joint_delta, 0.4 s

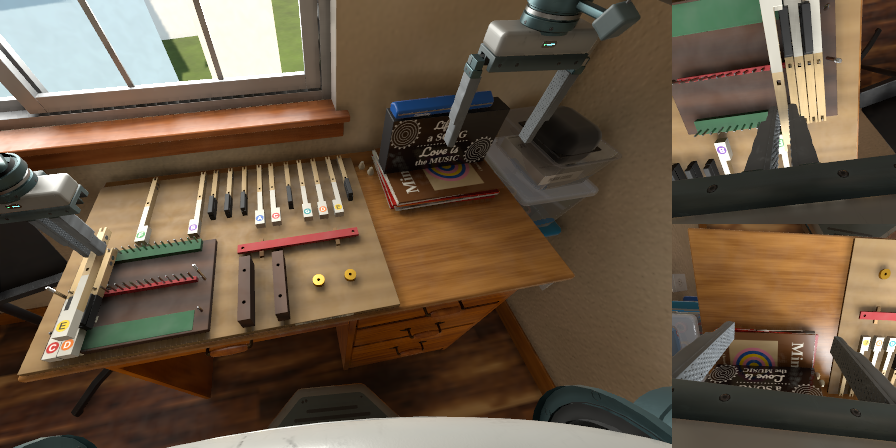R joints 109 55 -88 112 -73 102 -121, 526 -309 282, 0 0 -100, 0 100 0, 128. L joints 107 78 -109 123 -89 86 -129, 456 438 120, 1 0 -100, -10 99 0, 12. Torso joints 649. Base. Camera 128 -5 577, 61 -5 -79, -8 -100 0

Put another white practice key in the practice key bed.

L484514487516481484502496 B500500500
